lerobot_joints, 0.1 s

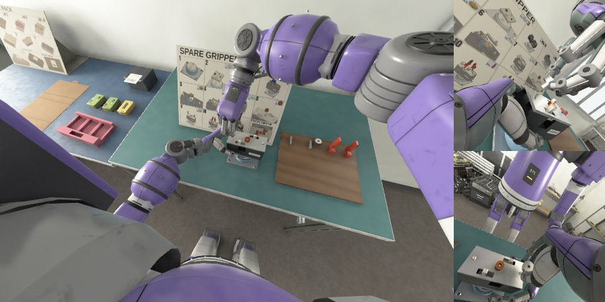R joints 96 2 -101 64 127 -88 -107, 378 75 1012, -1 1 -100, -97 26 1, 20, tips 15 29 124, 24 63 125, 7 64 125, -10 41 61. L joints 1 15 -6 98 95 -46 -4, 380 46 924, -3 -98 -21, -100 3 -1, 73, tips 14 -3 124, 21 -91 125, 4 -91 125, -12 -91 121. Torso joints 525. Base. Head 15 61. Camera 85 17 1402, 47 13 -88, 26 -97 0
{"right_j1.pos": 96.1, "right_j2.pos": 2.2, "right_j3.pos": -101.0, "right_j4.pos": 64.4, "right_j5.pos": 127.1, "right_j6.pos": -87.6, "right_j7.pos": -107.3, "right_grip.pos": 21, "right_thumb_x.pos": 14.9, "right_thumb_y.pos": 28.7, "right_thumb_z.pos": 124.3, "right_index_x.pos": 23.9, "right_index_y.pos": 63.4, "right_index_z.pos": 125.3, "right_middle_x.pos": 6.6, "right_middle_y.pos": 64.3, "right_middle_z.pos": 125.4, "right_ring_x.pos": -10.1, "right_ring_y.pos": 41.0, "right_ring_z.pos": 60.9, "left_j1.pos": 1.4, "left_j2.pos": 15.4, "left_j3.pos": -5.8, "left_j4.pos": 97.6, "left_j5.pos": 94.8, "left_j6.pos": -46.3, "left_j7.pos": -3.8, "left_grip.pos": 76, "left_thumb_x.pos": 14.4, "left_thumb_y.pos": -2.6, "left_thumb_z.pos": 123.9, "left_index_x.pos": 21.1, "left_index_y.pos": -90.8, "left_index_z.pos": 125.3, "left_middle_x.pos": 3.8, "left_middle_y.pos": -91.2, "left_middle_z.pos": 124.8, "left_ring_x.pos": -12.4, "left_ring_y.pos": -91.1, "left_ring_z.pos": 121.3, "t1.pos": 524.6, "forward.pos": 0.0, "left.pos": 0.0, "turn_left.pos": 0.0, "pan.pos": 15.0, "tilt.pos": 61.0}

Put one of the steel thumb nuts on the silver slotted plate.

{"right_j1.pos": 96.1, "right_j2.pos": 2.2, "right_j3.pos": -101.0, "right_j4.pos": 64.3, "right_j5.pos": 127.1, "right_j6.pos": -87.6, "right_j7.pos": -107.3, "right_grip.pos": 3, "right_thumb_x.pos": 15.9, "right_thumb_y.pos": 39.7, "right_thumb_z.pos": 122.3, "right_index_x.pos": 22.9, "right_index_y.pos": 58.4, "right_index_z.pos": 124.3, "right_middle_x.pos": 5.6, "right_middle_y.pos": 58.3, "right_middle_z.pos": 123.4, "right_ring_x.pos": -10.1, "right_ring_y.pos": 41.3, "right_ring_z.pos": 59.1, "left_j1.pos": 1.9, "left_j2.pos": 15.2, "left_j3.pos": -5.6, "left_j4.pos": 96.1, "left_j5.pos": 96.2, "left_j6.pos": -47.3, "left_j7.pos": -5.0, "left_grip.pos": 76, "left_thumb_x.pos": 14.5, "left_thumb_y.pos": -2.8, "left_thumb_z.pos": 123.9, "left_index_x.pos": 21.1, "left_index_y.pos": -91.2, "left_index_z.pos": 125.1, "left_middle_x.pos": 3.8, "left_middle_y.pos": -91.0, "left_middle_z.pos": 124.8, "left_ring_x.pos": -12.4, "left_ring_y.pos": -90.9, "left_ring_z.pos": 121.3, "t1.pos": 524.6, "forward.pos": 0.0, "left.pos": -0.1, "turn_left.pos": 0.0, "pan.pos": 15.0, "tilt.pos": 61.0}
